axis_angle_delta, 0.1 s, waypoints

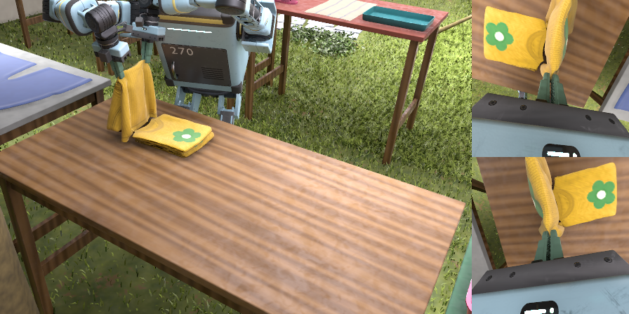R 472 -156 250, -25 7 -97, 26 96 0, 3. L 328 -117 253, 25 -7 -97, -27 -96 0, 5. Base. Camera 1840 501 881, -83 -15 -54, -20 98 3

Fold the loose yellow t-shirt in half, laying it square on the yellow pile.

right position: 0.5 2.4 -0.4; rotation: 0.45 -0.73 -0.51 1.0; gripper: 0.0
left position: 0.6 2.5 -0.3; rotation: -0.33 -0.93 0.15 1.2; gripper: 0.0
base: 0.0 0.0 0.0
